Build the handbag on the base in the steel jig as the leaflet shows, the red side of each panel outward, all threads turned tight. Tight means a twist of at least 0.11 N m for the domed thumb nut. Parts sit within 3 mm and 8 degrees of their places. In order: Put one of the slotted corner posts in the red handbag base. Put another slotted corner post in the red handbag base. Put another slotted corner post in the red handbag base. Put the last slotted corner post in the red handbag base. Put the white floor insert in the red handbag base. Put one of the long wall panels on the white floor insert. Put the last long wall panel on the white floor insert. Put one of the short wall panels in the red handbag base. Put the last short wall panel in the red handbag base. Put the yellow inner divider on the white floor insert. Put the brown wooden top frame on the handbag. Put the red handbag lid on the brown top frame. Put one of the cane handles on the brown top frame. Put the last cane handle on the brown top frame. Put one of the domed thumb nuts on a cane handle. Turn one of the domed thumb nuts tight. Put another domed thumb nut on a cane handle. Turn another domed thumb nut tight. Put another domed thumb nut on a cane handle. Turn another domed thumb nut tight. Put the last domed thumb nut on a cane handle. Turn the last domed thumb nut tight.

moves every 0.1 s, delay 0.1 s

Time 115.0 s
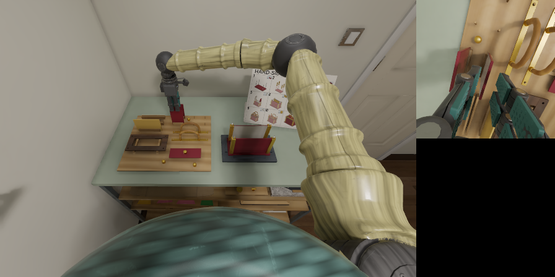C551 R458648422500600500501500400026e564562374 E490551

R500516499
R500517500
R500516500
R500512499
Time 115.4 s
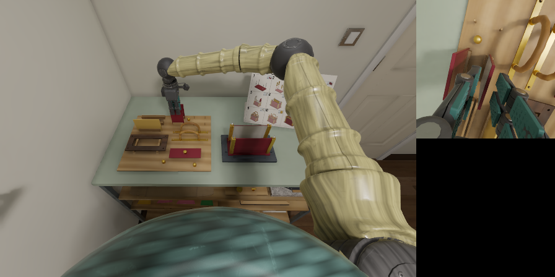C551 R458655422500600500501500400026e564565375 E490551

R500506499
R500502500
R500500500
R500500500500500501474
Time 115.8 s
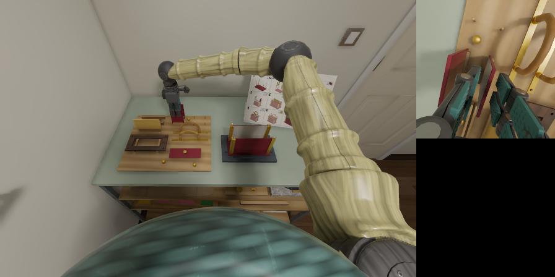C551 R458657422500600500501500400026e563567375 E490551

hold
hold
hold
hold
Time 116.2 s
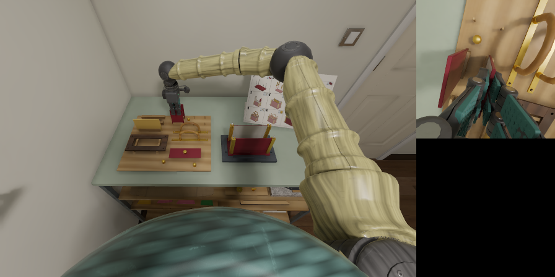C551 R458657422499600500501500400004e564567375 E490551

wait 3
R500490500
R500479500
R501469499500501500500
R505464496500504499500
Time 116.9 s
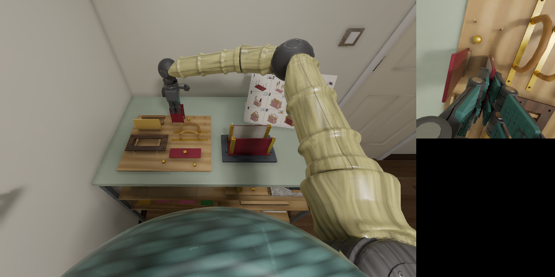C551 R458653422499600500501500400004e564565375 E490551

R519463489499512499500
R534465481499521500500
R546471475498527500500
R551478472497530500500e554481485
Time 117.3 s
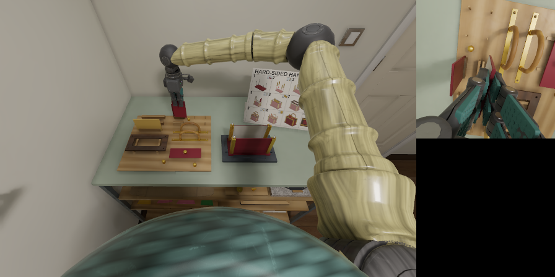C551 R466638418499600501483500401004e575554372 E490551

R552482471497532499500e554485483
R552482471498532499500
R552482471498531499500
R551482471497531498500
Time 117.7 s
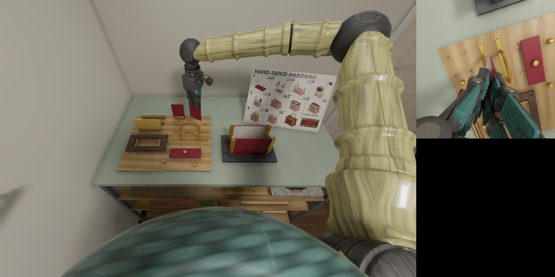C551 R489629405498600499441498420004e599546364 E490551

R550482472497531498500
R549482473498531498500
R547483474498529498500e545494470
R544485475498527498500
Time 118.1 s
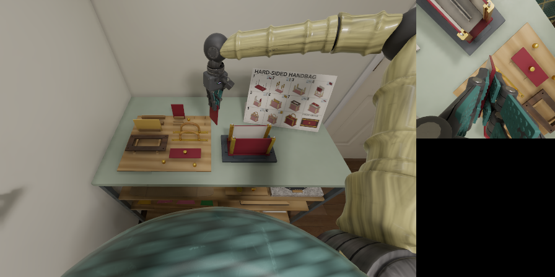C551 R511621393499600497411498455004e621540352 E490551

R538489478498523498500
R532494482498520498500
R523503487498515499500
R515511491499510499500
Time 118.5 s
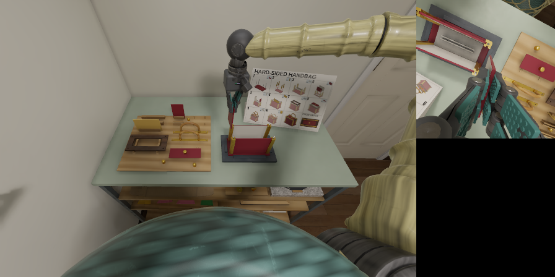C551 R528616384499600495401499490004e637539340 E490551

R508514495499505499500
R503512498
R501509499
R500507499500501500500
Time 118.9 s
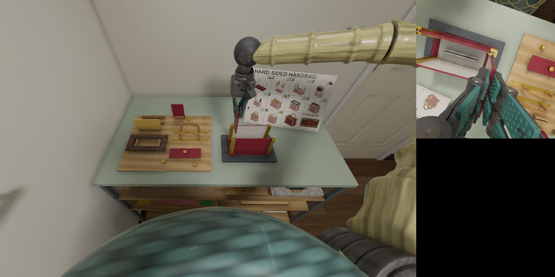C551 R532621381499600494400499499004e640541337 E490551

R500504499
R500503500
hold
R499500500
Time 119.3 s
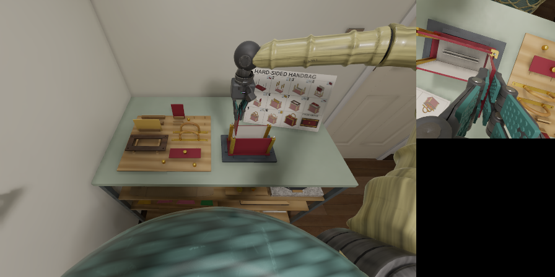C551 R533624381499600494400499500004e641542338 E490551

hold
hold
hold
R497500500
R495501500500499499500
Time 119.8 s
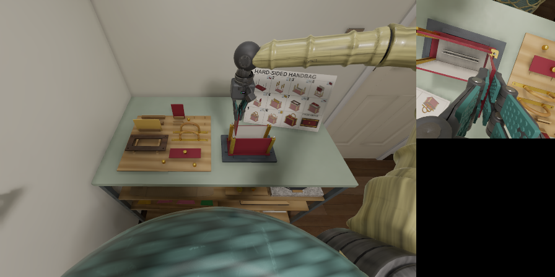C551 R532624381499600494400499500004e640542338 E490551

R495501500
R495501500
R496502499
R497503499
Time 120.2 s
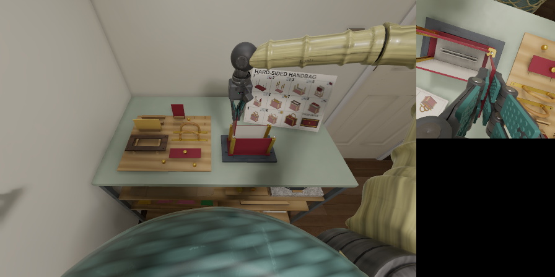C551 R530624381500600494400500499004e638541340 E490551

R498503500
R499503500
R500502501
R500501501
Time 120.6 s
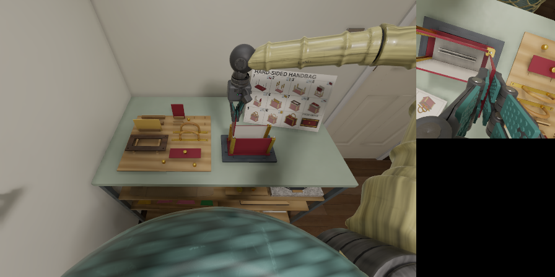C551 R530626381500600494400500499004e638541340 E490551

R500501499502500499500
R499502496505500499500
R499502495506500500500
R500501496504500500500
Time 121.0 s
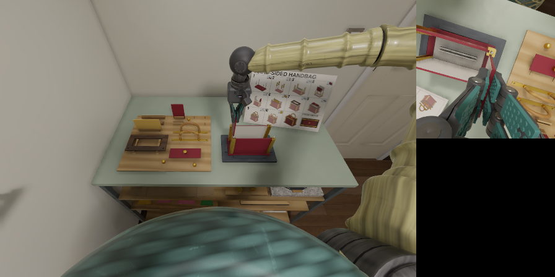C551 R530627381501600498400501499004e638541340 E490551

R500502498
hold
hold
hold
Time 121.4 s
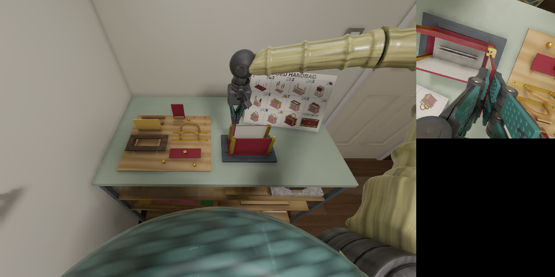C551 R530628380501600501400501499004e639541339 E490551

R499501499
R499509499e502508502
R500518500e502510503
R500525500500500501500e500511504
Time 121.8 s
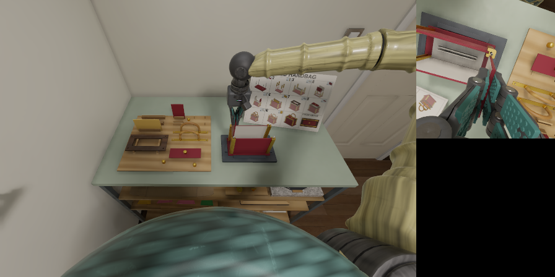C551 R530630380501600501400501499004e639542340 E490551

R499528500e497512506
R499531499
R500530500
R500528500
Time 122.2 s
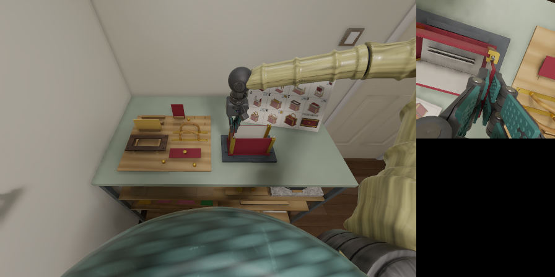C551 R530643380500600500400500499004e638547342 E490551

R500524499
R500517499
R499510500
R499505499
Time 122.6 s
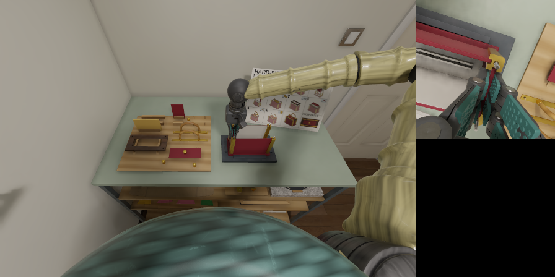C551 R530653380500600501400500499004e636551345 E490551

hold
hold
hold
R500500500500499500520
hold
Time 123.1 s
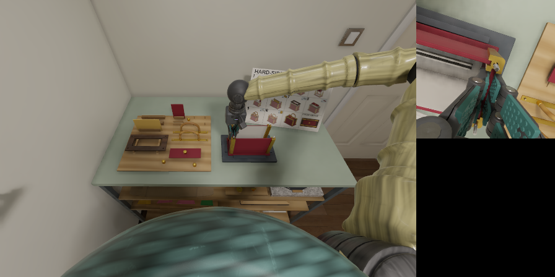C551 R530653380500600501400500499004e636552345 E490551

R500500500500500500500
hold
hold
hold
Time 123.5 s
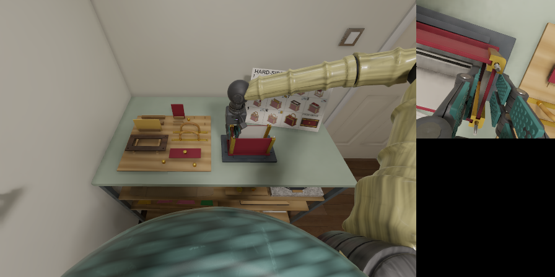C551 R530653380500600501400500498026e636552345 E490551

R499489500
R498477501500499500500
R491464506500495500500e497488499
R480459514500489500500
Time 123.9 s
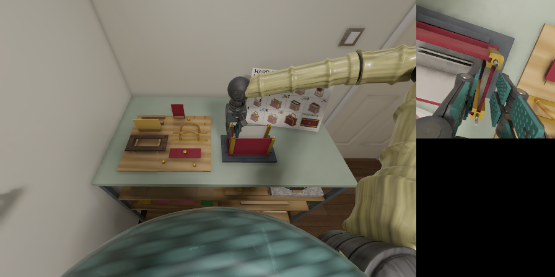C551 R530649380500600501400500498026e636550344 E490551

R466473525500480500500
R455489534500473499500
R451498537499470499500
R451500537500470500500e450506530
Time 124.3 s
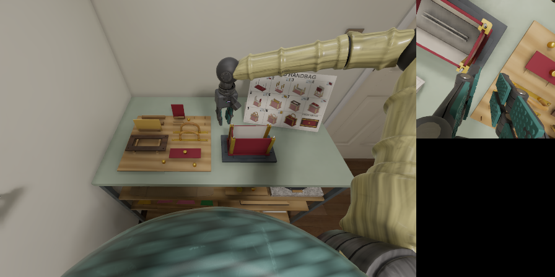C551 R517637390500600501405500470026e624545351 E490551

R452500536501470501500e453508526
R452499536500470501500e451509524
R450499537500470501500e450510522
R450501537501470500500e449512520
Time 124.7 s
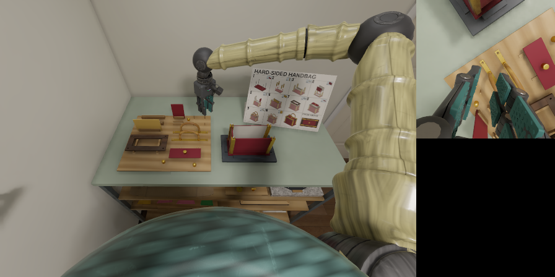C551 R495636406500600500428499431026e602547363 E490551

R451500536501470500500
R453499535501470501500
R455500534501471501500
R458502532501474501500
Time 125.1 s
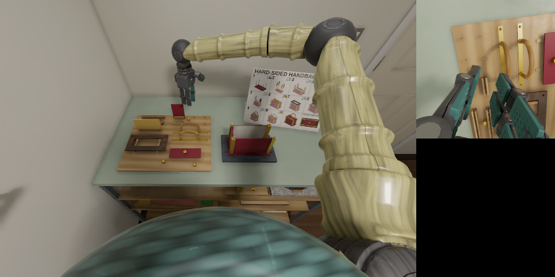C551 R474636422500600499466499406026e579552371 E490551

R466511525501479500500
R475518518502485500500
R487521510502491501500
R495519505
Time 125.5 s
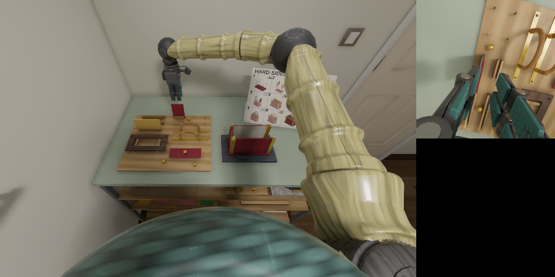C551 R459640433500600499498499400026e561559374 E490551

R499515502
R500509500
R500506499
R500504500500500500500
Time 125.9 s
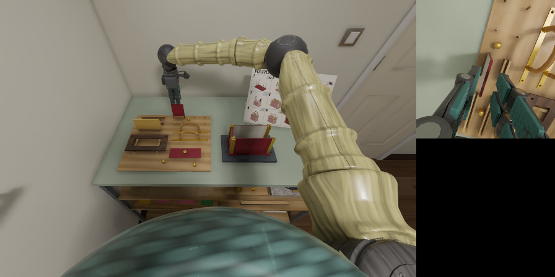C551 R458646435499600500501500400026e559563375 E490551

R500502500
R500501500
hold
hold
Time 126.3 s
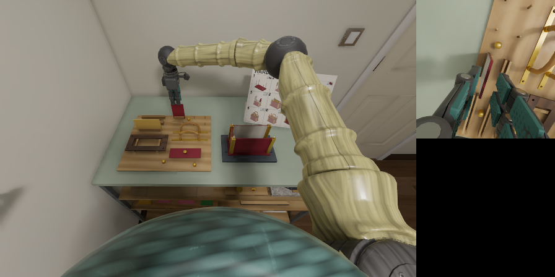C551 R458647435499600500501500400026e559564375 E490551

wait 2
R500506500
R500512500
R500516500
R500517500
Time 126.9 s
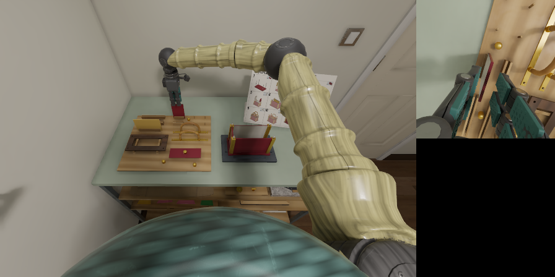C551 R458650435499600500501500400026e558565375 E490551

R500515499
R500512499
R500507500
hold
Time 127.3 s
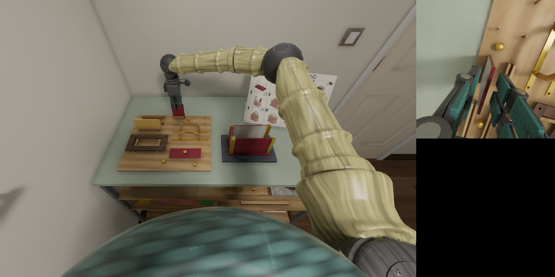C551 R458656435499600500500500400026e558569375 E490551

hold
R499499499500499500474
hold
hold
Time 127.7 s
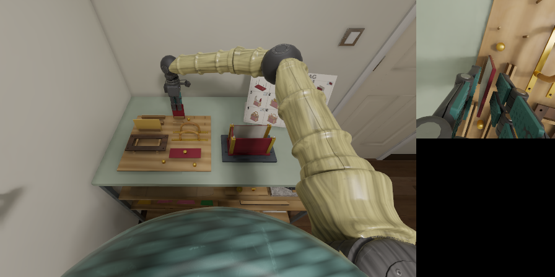C551 R458657435499600500501500400024e558569375 E490551

hold
hold
hold
R500489500
R501477500
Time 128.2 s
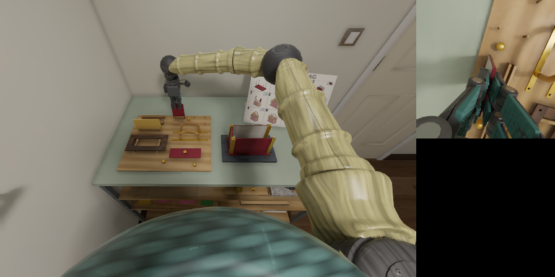C551 R458657435499600500501500400004e558569375 E490551

R503466499500499500500
R510462497501497500500
R529464492501490500500
R548471485500483499500
